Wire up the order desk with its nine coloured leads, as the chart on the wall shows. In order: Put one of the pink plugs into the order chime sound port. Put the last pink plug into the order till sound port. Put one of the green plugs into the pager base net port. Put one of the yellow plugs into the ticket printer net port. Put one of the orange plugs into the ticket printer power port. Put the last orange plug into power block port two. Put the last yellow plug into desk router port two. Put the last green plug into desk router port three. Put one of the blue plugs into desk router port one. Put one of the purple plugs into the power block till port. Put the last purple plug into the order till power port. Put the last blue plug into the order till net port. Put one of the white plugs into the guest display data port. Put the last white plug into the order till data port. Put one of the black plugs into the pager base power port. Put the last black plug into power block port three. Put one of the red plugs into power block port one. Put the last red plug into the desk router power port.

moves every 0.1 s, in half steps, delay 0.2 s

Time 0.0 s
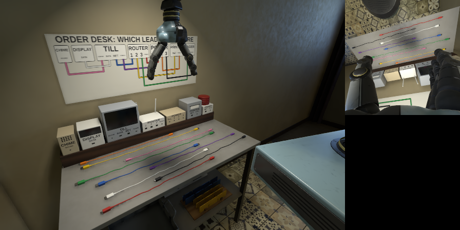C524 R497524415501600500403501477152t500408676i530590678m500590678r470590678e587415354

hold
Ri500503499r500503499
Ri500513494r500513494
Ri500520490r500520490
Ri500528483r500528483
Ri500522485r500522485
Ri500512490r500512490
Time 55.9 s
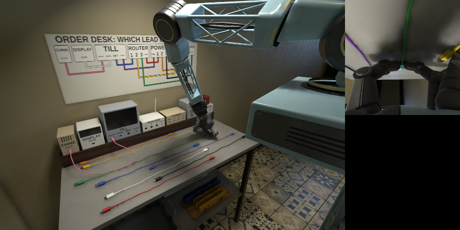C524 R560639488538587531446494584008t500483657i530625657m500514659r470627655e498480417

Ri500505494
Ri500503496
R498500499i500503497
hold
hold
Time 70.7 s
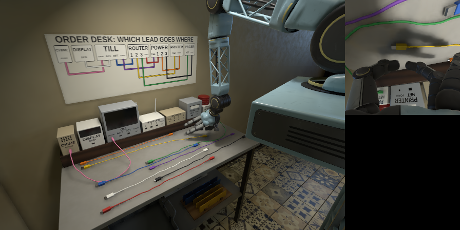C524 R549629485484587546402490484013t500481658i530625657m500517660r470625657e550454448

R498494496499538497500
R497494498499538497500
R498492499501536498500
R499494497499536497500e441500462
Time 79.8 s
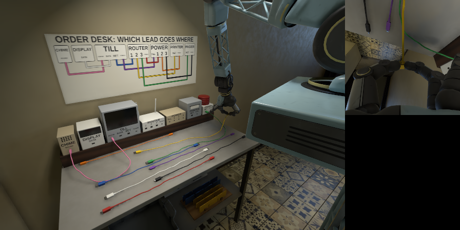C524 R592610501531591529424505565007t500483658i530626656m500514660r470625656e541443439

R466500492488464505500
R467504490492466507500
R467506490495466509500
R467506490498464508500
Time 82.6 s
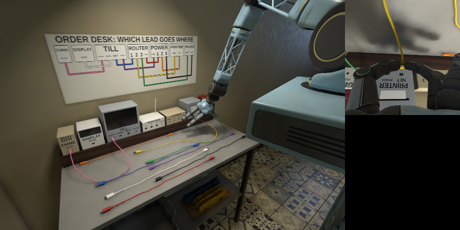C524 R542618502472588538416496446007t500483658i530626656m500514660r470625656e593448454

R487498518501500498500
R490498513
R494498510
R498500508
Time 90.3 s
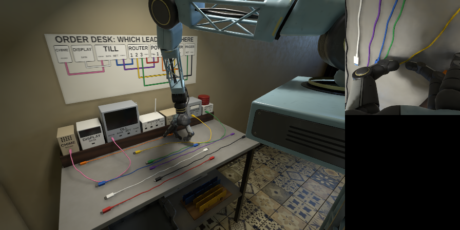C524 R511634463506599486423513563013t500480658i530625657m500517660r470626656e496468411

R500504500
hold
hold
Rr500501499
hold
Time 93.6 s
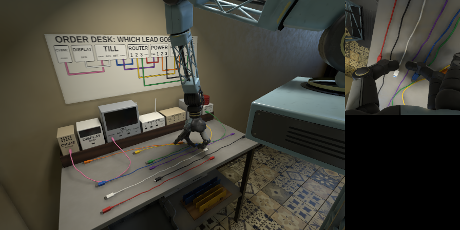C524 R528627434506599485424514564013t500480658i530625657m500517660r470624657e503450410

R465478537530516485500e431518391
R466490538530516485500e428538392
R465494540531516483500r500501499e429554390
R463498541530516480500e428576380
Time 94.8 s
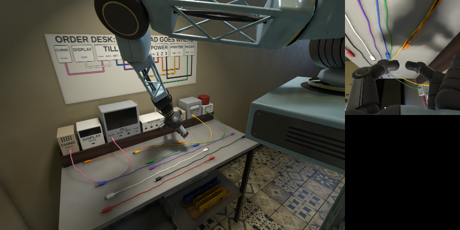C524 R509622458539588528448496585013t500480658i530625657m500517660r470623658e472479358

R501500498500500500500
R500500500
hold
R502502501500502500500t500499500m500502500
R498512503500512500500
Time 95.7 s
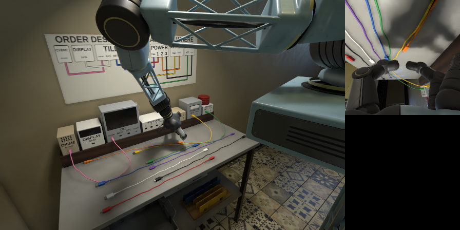C524 R508625459541587526455495589015t500480658i530625657m500519660r470623658e471485358

R494528510502534501500e502550524
R494532510501528503500
R496538507499520502500
R498538503
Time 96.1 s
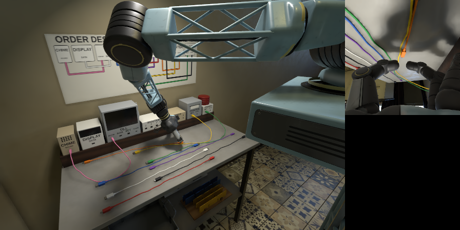C524 R507630461547587515480494598016t500480658i530625657m500519660r470623658e471496362

R499532502
R500520500
R502514501502500501500e500514500
Re499510497
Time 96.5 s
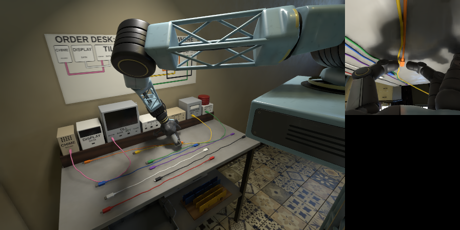C524 R506638462548587510489494599016t500480658i530625657m500519660r470623658e472503366

Ri500501499
hold
Rt500499501
R500502500t500501501i500499500m500498500
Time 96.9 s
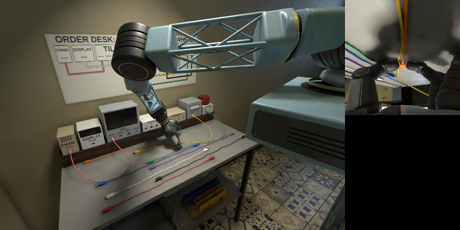C524 R506640462548587511489494599016t500480657i530625656m500519660r470623658e472504366

R498500499t500504501m500495500
R497498501498500499500m500495500
Rt500504500m500495499
Rt500504500m500500499
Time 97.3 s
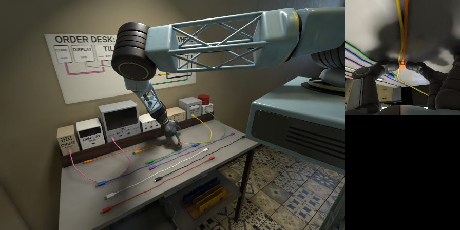C524 R506639462547587511490494599011t500482658i530625656m500516660r470623658e472504366

Rt500506496i500499502m500489494r500499500
Rt500512492i500497503m500479487r500496503
Rt500517488i500493506m500472481r500493506
Ri500493506r500493505
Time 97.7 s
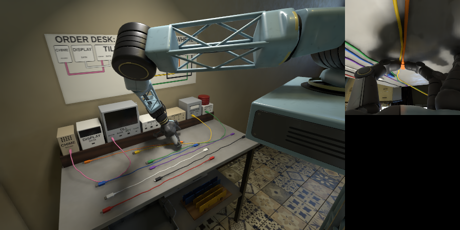C524 R506639462548587510489494599007t500484658i530625657m500514660r470621660e472504366

Ri500492506r500495504
Ri500492506m500472482r500495504
Rr500493504
Ri500492506r500496502
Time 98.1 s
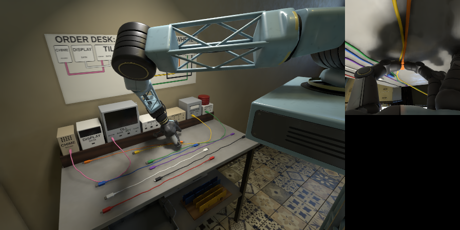C524 R506639462548587511489494599005t500485657i530622659m500514659r470612667e472504366

Rt500516490r500497502
Rr500494503
Ri500506495r500508494
Ri500510491r500514490
Ri500511490r500516489
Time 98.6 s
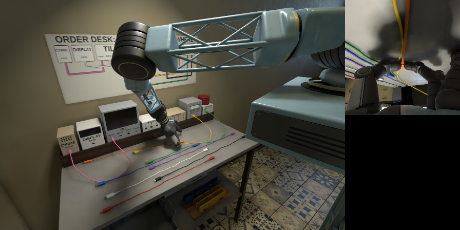C524 R506639462547587511489493599005t500485657i530620660m500513660r470606671e472504366

Ri500506494r500514488
Ri500505495m500472481
Ri500502497
Ri500500499
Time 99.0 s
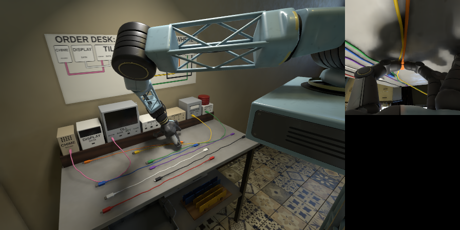C524 R506639462548587510490494599005t500485657i530626656m500513660r470620661e472504366

Rr500501500
hold
Ri500501499
hold
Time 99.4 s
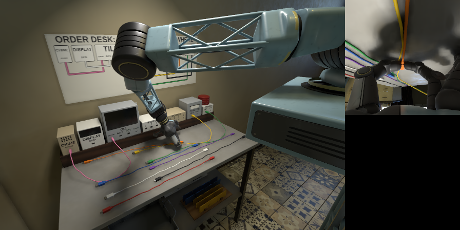C524 R506639462548587510489494599005t500485657i530624656m500513660r470626655e472504366

Ri500502499
hold
R503498499
R510480499
R523458497500498500500
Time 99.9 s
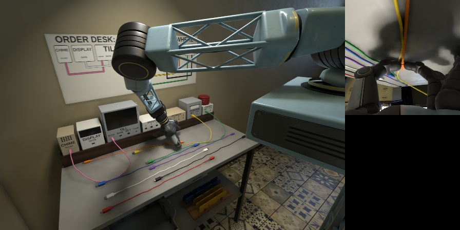C524 R506639462548587510489494599005t500485657i530625656m500513660r470626656e472504366

R546442504502496501500
R570440515500496500500e504444514
R582448531500494500500e509450528
R582456542501494498500e513460542
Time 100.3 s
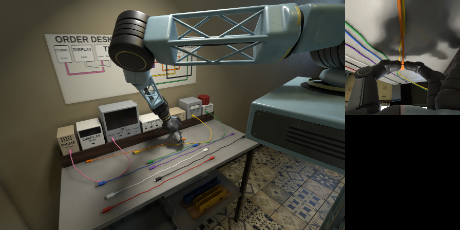C524 R511632462547587511488494599005t500485657i530626655m500513660r470626656e472496366

R585464544499494497500e517464551
R588468543501492498500e519464555
R594476538500492500500e524466560
R593476535500492500500
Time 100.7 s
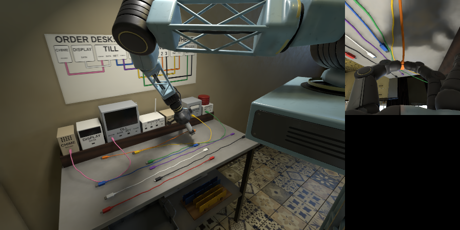C524 R528622469547587513483494598005t500485657i530626655m500513660r470626656e475486375

R599480529501490498500
R600480527501490498500
R592482541500492500500
R582484563500492500500
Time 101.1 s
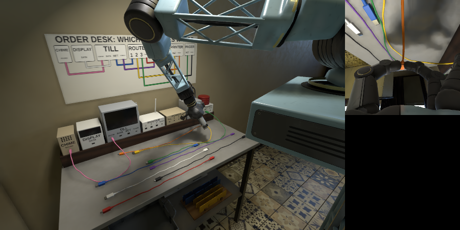C524 R548617477546587516477494597005t500485657i530626655m500513660r470626656e481478389

R578486570500492500500e555482582
R580488562501492498500e556482576
R584486555503494499500e564478578
R585488553502494501500e567474575
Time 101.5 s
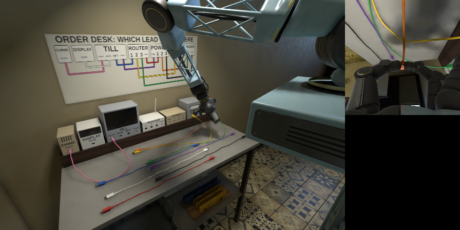C524 R567614488545587519470495595005t500485657i530626655m500513660r470626656e492471406

R579490547502494501500
R569492537
R552492525500498500500
R532496516500498500500
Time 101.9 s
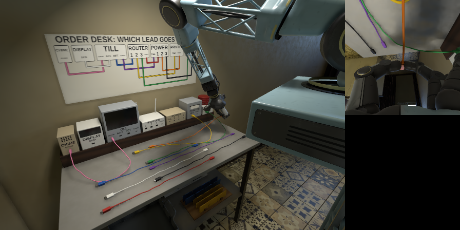C524 R584612499544587521466494594005t500485657i530626655m500513660r470626656e506466422

R494496503
R458494492
R432492477500496500500
R428494473501488498500
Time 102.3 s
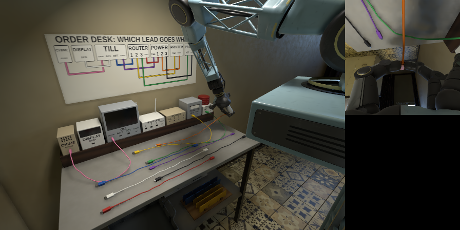C524 R591611503543587522465494593005t500485657i530626655m500513660r470626656e512464427

R447498479502478497500
R466500487504468498500
R482502492505464496500
R486500492506464494500
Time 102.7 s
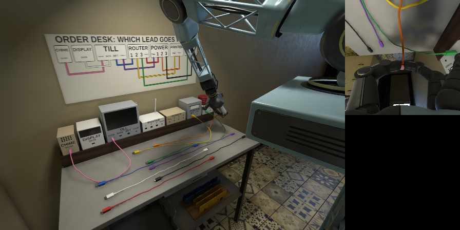C524 R577609499542587526457494590005t500485657i530626655m500513660r470626656e505462419

R485502489507464492500
R484500491508464491500
R487502495508466491500e526484515
R485502498508466491500e522490515
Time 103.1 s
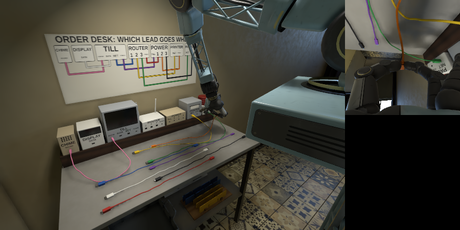C524 R573610497537584541434493575005t500485657i530626655m500513660r470626656e511453422

R486500501508464491500e515500513
R485498503506464490500e510502510
R482496503503464490500e509496508
R483492506501464491500e514492508
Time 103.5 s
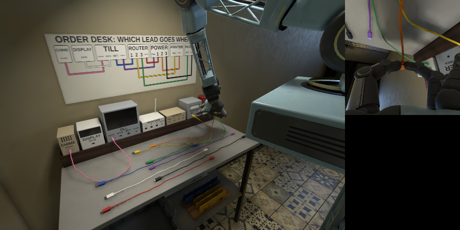C524 R570610497531579554416495555005t500485657i530626655m500513660r470626656e515451424

R482490511498464492500e525484512
R482492511495464493500e536480518
R484494512493464496500e546474524
R485496510492464498500
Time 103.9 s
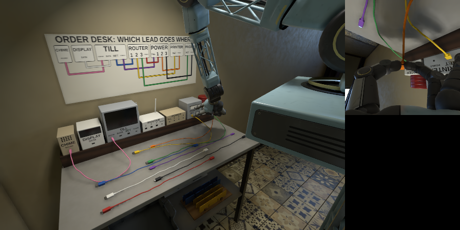C524 R566608499521576561405501531005t500485657i530626655m500513660r470626656e518449425

R486502508488464500500
R488506509486464501500
R490510510485464503500
R488512509486464504500
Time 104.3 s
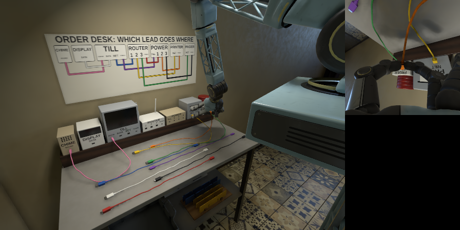C524 R562608501507580560400505504005t500485657i530626655m500513660r470626656e528445431

R488514509488464505500
R489516507488464505500
R490518510488464505500
R489518512491464504500
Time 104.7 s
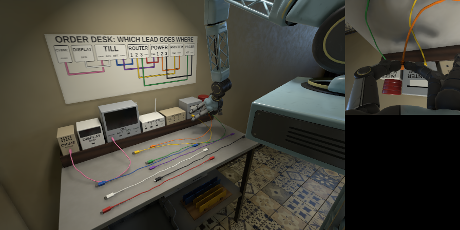C524 R559611502491585552403503477005t500485657i530626655m500513660r470626656e544442439

R489518512494466503500
R486518513495470501500
R485520519496482502500e552518525
R483522522e528526520
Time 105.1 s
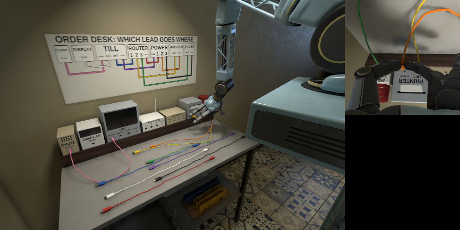C524 R556614504477588543412500453005t500485657i530626655m500513660r470626656e560442446

R487516515e512518511
Re504508505
hold
hold
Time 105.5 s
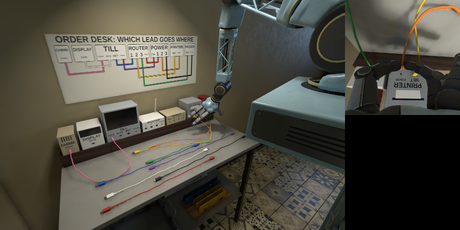C524 R552619508473588539416498446005t500485657i530626655m500513660r470626656e566446450

hold
R495498509500498500500
R490494517
R487494527
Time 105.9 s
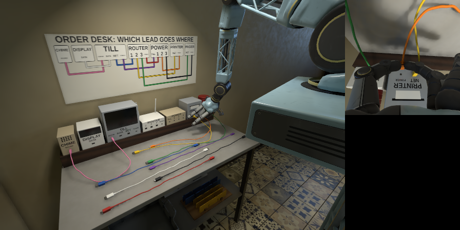C524 R553619508473588539416498446005t500485657i530626655m500513660r470626656e566446450

R485494531
R485496526
R488496521
R490498513
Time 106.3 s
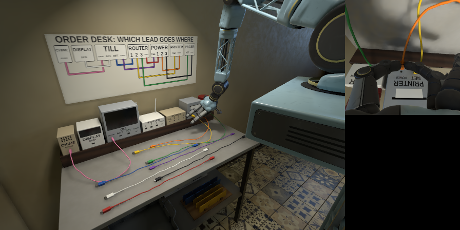C524 R550618513473588539416498445005t500485657i530626655m500513660r470626656e568447451

R492500509
R496500507
R496500507
R495500509
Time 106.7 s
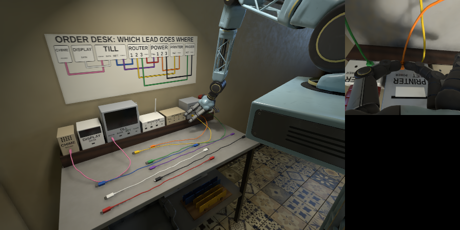C524 R548617517473588539416498445005t500485657i530626655m500513660r470626656e569448451

R495502509
hold
hold
hold
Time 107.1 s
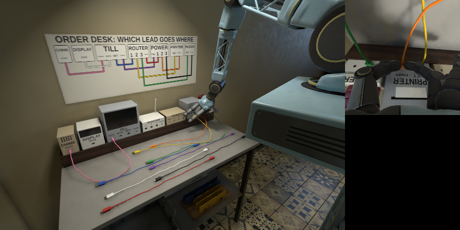C524 R547618518473588539416498445005t500485657i530626655m500513660r470626656e570448452

R492498514
R487498523
R485498522
hold
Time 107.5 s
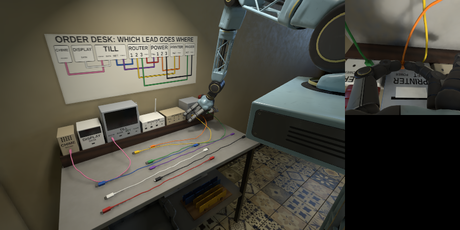C524 R547618519473588539416498445005t500485657i530626655m500513660r470626656e570448452

hold
R495500509
R500500500r500503497
R501500498r500505495
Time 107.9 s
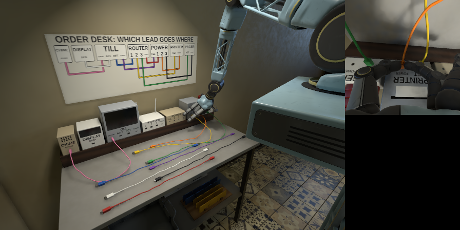C524 R546617520473588538417498445005t500485657i530626655m500513660r470626656e572449452

hold
hold
Rr500498501
R499500497r500496503
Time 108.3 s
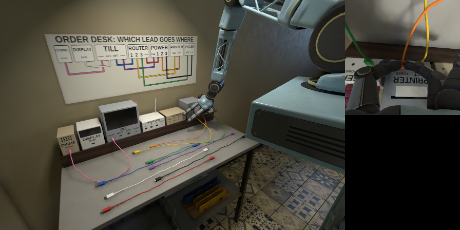C524 R546617520473588539416498445005t500485657i530626655m500513660r470630651e571448452

hold
hold
Rt500512493m500478487r500499502
Rt500504498m500492496r500501500
R501500498t500499500m500499500
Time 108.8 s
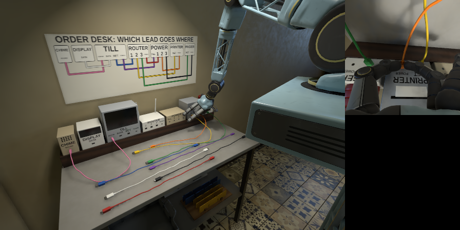C524 R546617519473588539416498445005t500485657i530626655m500513660r470626655e571448452

Rm500501500r500501498
Rt500499499r500503497
Rm500501499
Rt500497499m500502499r500502498
